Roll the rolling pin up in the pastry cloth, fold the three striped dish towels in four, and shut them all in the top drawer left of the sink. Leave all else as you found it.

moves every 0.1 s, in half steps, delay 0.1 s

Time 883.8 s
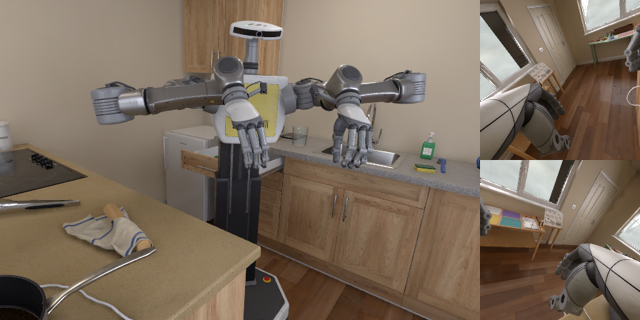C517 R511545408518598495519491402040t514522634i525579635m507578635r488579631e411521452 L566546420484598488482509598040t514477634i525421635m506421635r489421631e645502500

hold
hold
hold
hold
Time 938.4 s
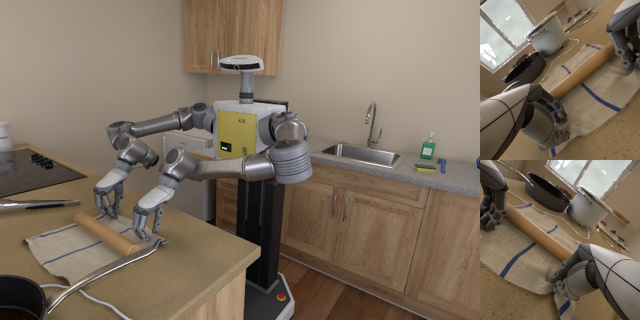C517 R395614469500600500443500418000t518545635i526555636m506554635r488551632e367567570 L435614440500600500566500575025t515469634i526427636m507428635r489427632e536550429

Rt503528487 Lm499497500
Rt503528487
Rt503528487
Rt503528487
Rt503528487 L503498503
Rt503528487 L503496503
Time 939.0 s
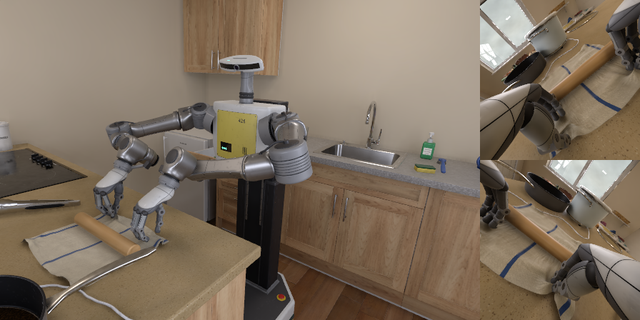C517 R395614469500600500443500418000t518545635i526555636m506554635r488551632e367567570 L435614440500600500566500575035t514475634i525424635m506424635r489423631e536550429

Rt503528487
Rt503528487 L502496501
Rt503528487
Rt503528487
Rt503528487
Rt503528487
Rt503528487
Rt503528487 L503502503
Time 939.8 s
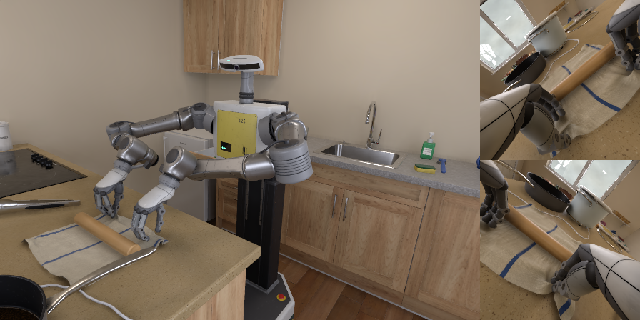C517 R395614469500600500443500418000t518545635i526555636m506554635r488551632e367567570 L436614440500600500566500575035t514475634i525424635m506424635r489423631e537550429

Rt503528487 L503506503
Rt503528487 L503510503
Rt503528487 L503510503
Rt503528487 L503510503
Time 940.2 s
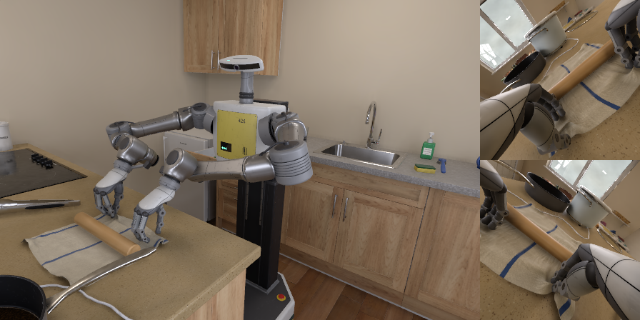C517 R395614469500600500443500418000t518545635i526555636m506554635r488551632e367567570 L436615440500600500566500575035t514475634i525424635m506424635r489423631e537551429

Rt503528487 L503508503
Rt503528487 L503504503
Rt503528487
R502498501t503528487 Li499499501
Rt503528487 L502502501
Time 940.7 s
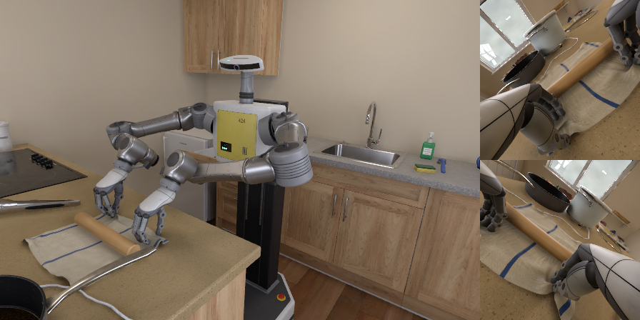C517 R395614469500600500443500418000t518545635i526555636m506554635r488551632e367567570 L436617440500600500566500575035t514475634i525424635m506424635r489423631e537553430

Rt503528487 Lt500498500i500501500m500501500r500502500
Rt503528487 L500502500t501494500i500504500m500505500r500505500
Rt503528487 L500502497i500505500
Rt503528487 L500502497t501495500i500505500m500505500r500505500
Rt503528487 L500502497t501495500i500505500m500505500r500505500
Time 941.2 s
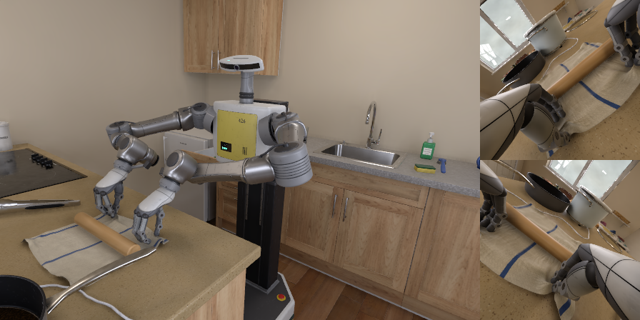C517 R395614469500600500443500418000t518545635i526555636m506554635r488551632e367567570 L435617440500600500566500575026t515470634i525428636m506428635r489427631e537553430

Rt503528487 L498502499i500505500m500505500r500505500
Rt503528487 L498502499t501496500i500505500m500505500r500505500
Rt503528487 L500502497t501496500i500506500m500505500r500505500
Rt503528487 L500502497t501495500i500506500m500505500r500505500
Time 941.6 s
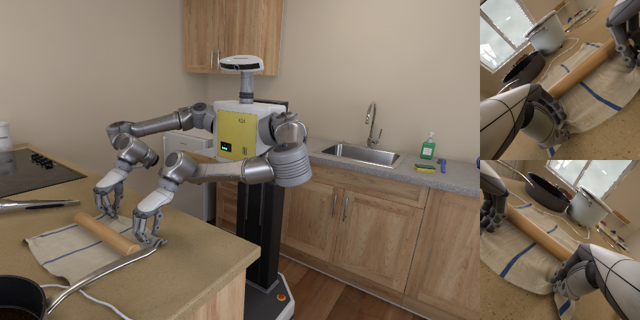C517 R395614469500600500443500418000t518545635i526555636m506554635r488551632e367567570 L435617439500600500566501575016t516466634i525433636m506434635r489434631e536553430

Rt503528487 Lt501495500i500506500m500505500r500505500
Rt503528487 L500504500t501495500i500506500m500505500r500505500
Rt503528487 Lt501496500i500507500m500505500r500505500
Rt503528487 L502504501t501495500i500507499m500506500r500505500
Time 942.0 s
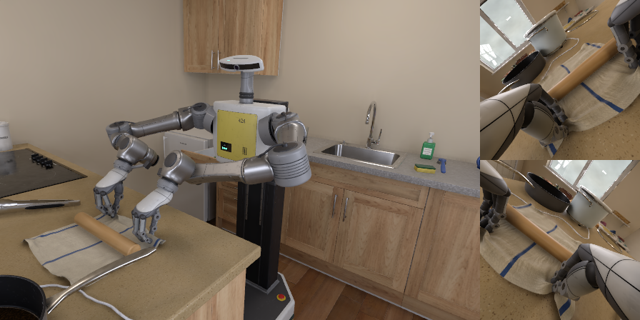C517 R395614469500600500443500418000t518545635i526555636m506554635r488551632e367567570 L434617439499600500566501575004t517460634i525440636m506440636r489440631e536553430

Rt503528487 L502504501t501495500i500508499m500506500r500505500
Rt503528487 Lt501494500m500506500r500505500
Rt503528487 Lt501495499i499503499m500502499r500504500
Rt503528487 Lt501488497i498507498m500504498
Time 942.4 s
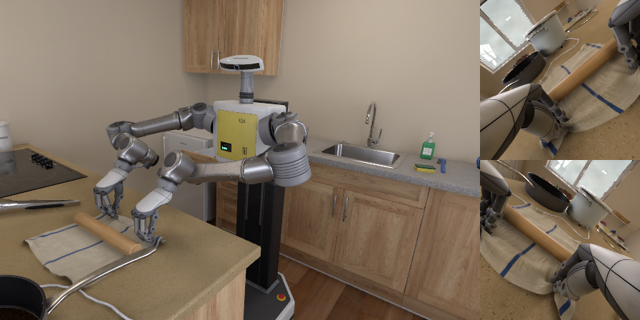C517 R395614469500600500443500418000t518545635i526555636m506554635r488551632e367567570 L434616438500600500566501575000t517459636i526445636m506444637r489447632e536552430

Rt503528487 Lt502482494i497510497m500507497
Rt503528487 L503504500t502481493i497512496m500507497
Rt503528487 Lt502481493
Rt503528487 Lt502480493m499507497
Rt503528487 Lt502480493
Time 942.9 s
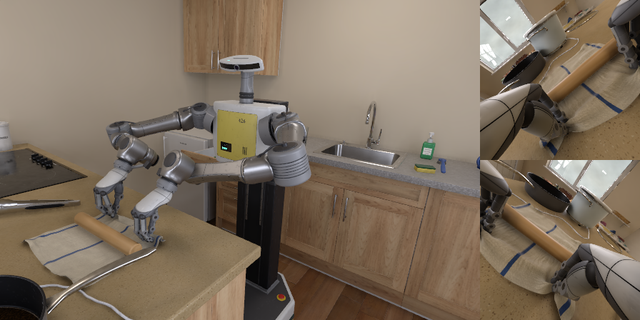C517 R395614469500600500443500418000t518545635i526555636m506554635r488551632e367567570 L434616438500600500566500575000t517459636i526445636m507445636r489448632e536552430

Rt503528487 Lt502480493
Rt503528487 Lt502480493
Rt503528487 Lt502480493
Rt503528487 L504500501t502480493
Rt503528487 L506498502t502480493
Rt503528487 L505494504t502480493
Rt503528487 L505490504t502480493
Rt503528487 L505488504t502480493
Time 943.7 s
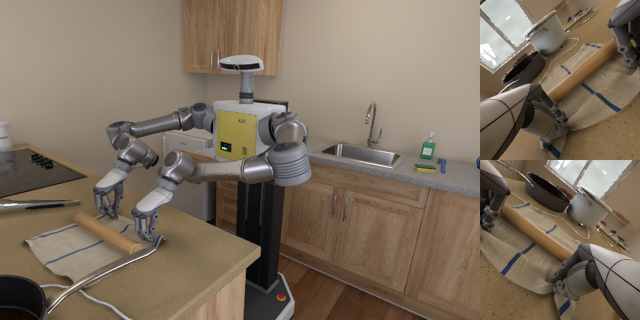C517 R395614469500600500443500418000t518545635i526555636m506554635r488551632e367567570 L434616439500600500566500575000t517459636i526445636m506445637r489448632e536552430

Rt503528487 L503488505t502480493
Rt503528487 Lt502480493
Rt503528487 L502496501t502480493
Rt503528487 Lt502480493
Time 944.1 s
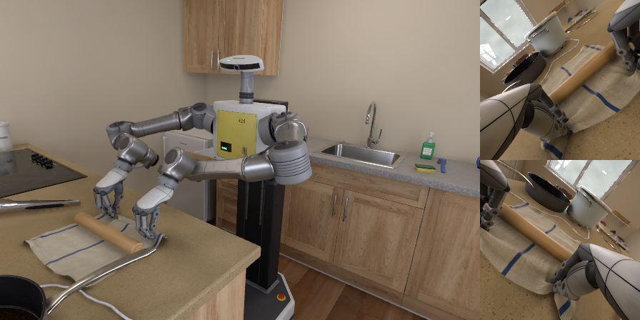C517 R395614469500600500443500418000t518545635i526555636m506554635r488551632e367567570 L435614439500600500566500575000t517459636i526445636m506445637r489448632e536551430

Rt503528487 Lt502480493
Rt503528487 Lt502480493
Rt503528487 Lt502480493
R503500505t503528487 L505500504t502480493
R505502507t503528487 L506502505t502480493
R506502508t503528487 L506504505499502502500t502480493
R506502508t503528487 L506504505t502480493
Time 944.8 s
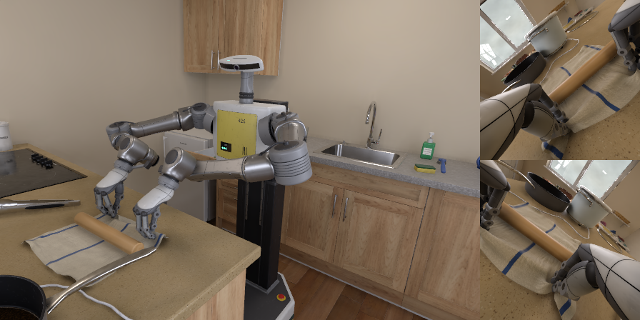C517 R395615470500600500443500418000t518545635i526555636m506554635r488551632e367567570 L435615440500600500566500575000t517459636i526445636m506445637r489448632e537551429

R508502509499498502500t503528487 L506502508t502480493
R508502509t503528487 L506502508t502480493
R508500509t503528487 L505500507499502502500t502480493
R506500508t503528487 L506500505t502480493e500496500
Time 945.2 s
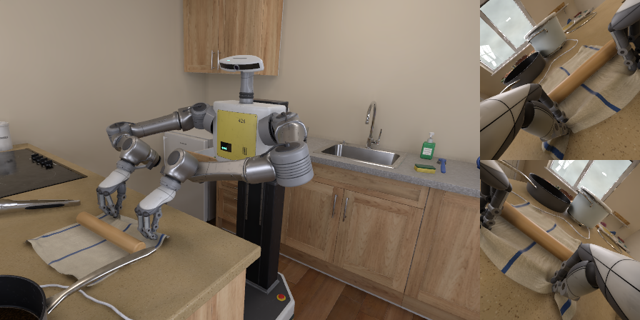C517 R396615471499600499444499417000t518545635i526555636m506554635r488551632e367568571 L436616441499600499566501575000t517459636i526445636m506445637r489448632e537552429

R508500509500498500500t503528487 L506498505t502480493
R508500509t503528487 L506498508t502480493
R506498511t503528487 L506500508t502480493
R508496509t503528487 L505498507t502480493
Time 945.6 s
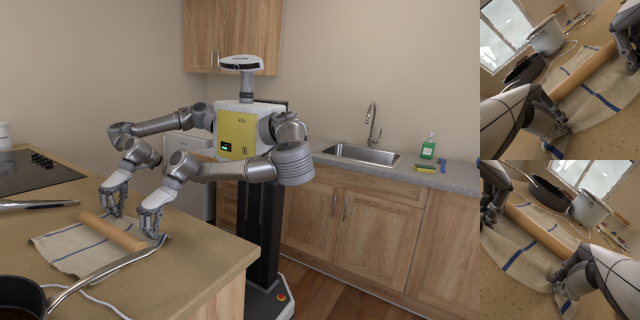C517 R398616473499600499444499417000t518545635i526555636m506554635r488551632e367568572 L437616442499600499567502574000t517459636i526445636m506445637r489448632e538552429

R508498509t503528487 L506498505t502480493
R508498509t503528487 L508498507t502480493
R508498509t503528487 L506498508t502480493
R509498511t503528487 L506498508500502500500t502480493
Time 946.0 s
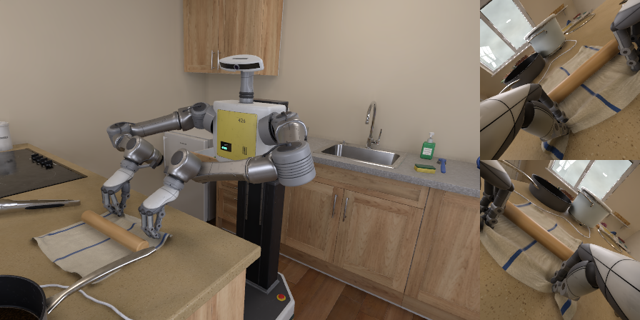C517 R399616475499600499444499417000t518545635i526555636m506554635r488551632e366568573 L438616443499600499567502574000t517459636i526445636m506445637r489448632e539552429

R508498512t503528487 L506498508t502480493
R506498511t503528487 L508498507t502480493
R508500509500498500500t503528487 L508498507t502480493
R509500511t503528487 L506498508t502480493
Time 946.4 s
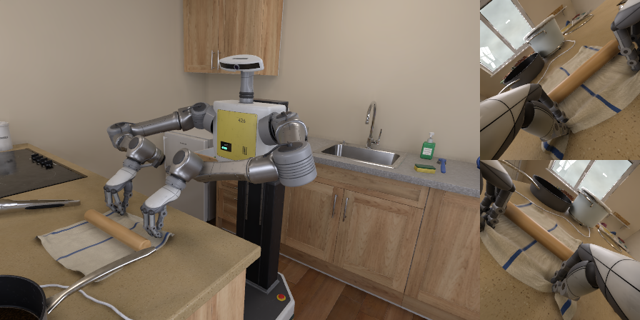C517 R400616477499600499445499417000t518545635i526555636m506554635r488551632e366569574 L439616444499600499568502574000t517459636i526445636m506445637r489448632e539552429

R509498511t503528487 L506498508t502480493
R508498512t503528487 L506498508t502480493
R508498512t503528487 L506500508t502480493
R509498511t503528487 L506500508t502480493
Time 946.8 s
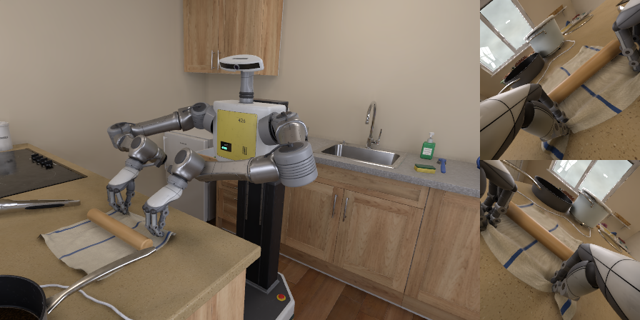C517 R402616479499600499445499416000t518545635i526555636m506554635r488551632e366569575 L440616445499600499568502574000t517459636i526445636m506445637r489448632e540552429

R509498511t503528487 L508498509t502480493
R509498511t503528487 L506498508500502500500t502480493
R506498508t503528487 Lt502480493
Rt503528487 L503498503t502480493
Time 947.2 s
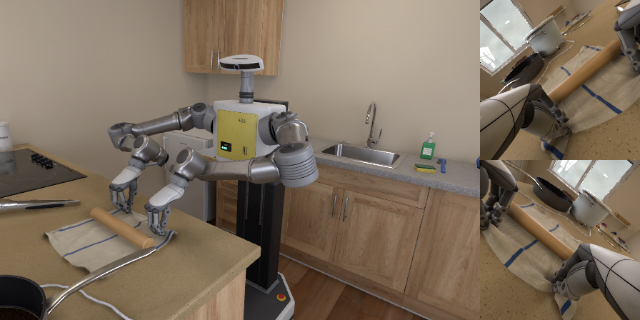C517 R403616481499600499445499416000t518545635i526555636m506554635r488551632e366570576 L441616447498600499568502573000t517459636i526445636m506445637r489448632e540553429

Rt503528487 Lt502480493
Rt503528487 Lt502480493
R502496501t503528487 Lt502480493
R497488497t503528487e497488497 L500490497t502480493
R495480493t503528487e495482496 L500482494501500498500t502480493
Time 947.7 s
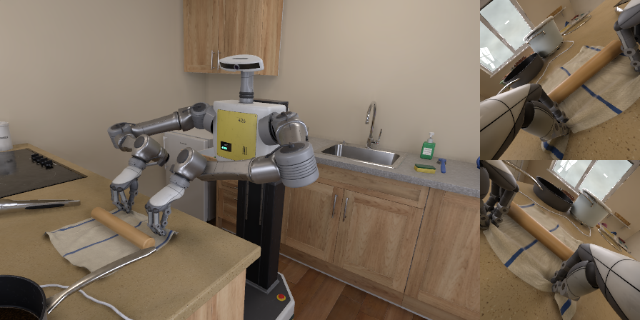C517 R403615481499600499445499416000t518545635i526555636m506554635r488551632e366570576 L441616447499600499568502573000t517459636i526445636m506445637r489448632e541552429

R492478491501500498500t503528487 L497476492t502480493
R491480489t503528487 L495476490t502480493
R489478488t503528487 L495478490501500498500t502480493
R491478487500500500500t503528487 L494480492t502480493
